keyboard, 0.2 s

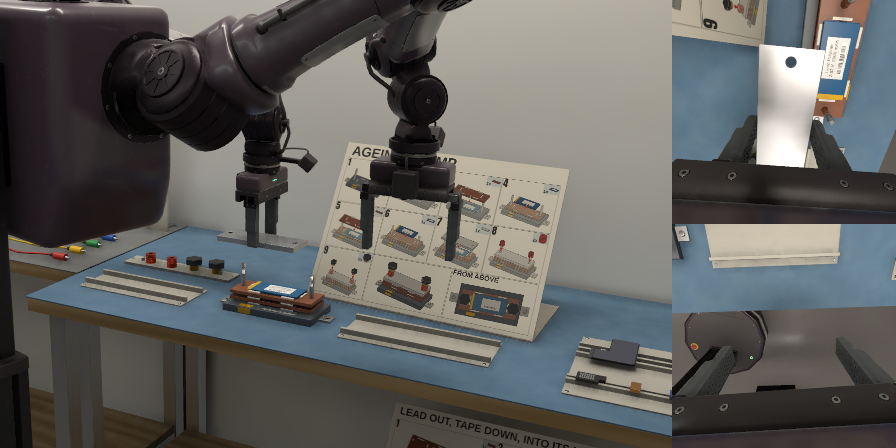R 115 346 1155, 0 100 0, 94 0 -34, 110. L -118 436 1483, 0 100 1, -41 1 -91, 56. Base. Camera 549, 1 27 96, 100 -4 0

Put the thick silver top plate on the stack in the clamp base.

L> d19 s44 q1 x9
